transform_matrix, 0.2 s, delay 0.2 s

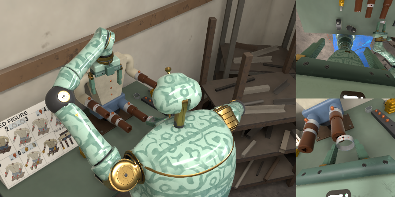R 479 -218 111, 90 12 -41, 10 -99 -9, 48. L 403 83 512, 0 0 -100, 0 -100 0, 110. Base. Camera -539 577 1268, 63 -47 -61, -59 -81 2
right matrix: 0.417 0.097 0.904 0.479 -0.040 -0.991 0.125 -0.218 0.908 -0.088 -0.410 0.111; gripper: 0.048
left matrix: 1.000 0.001 -0.001 0.403 0.001 -1.000 0.000 0.083 -0.001 0.000 -1.000 0.512; gripper: 0.110
base: 0.000 0.000 0.000

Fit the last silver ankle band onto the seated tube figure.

right matrix: 0.367 0.176 0.913 0.481 0.073 -0.984 0.161 -0.204 0.927 0.008 -0.374 0.114; gripper: 0.043
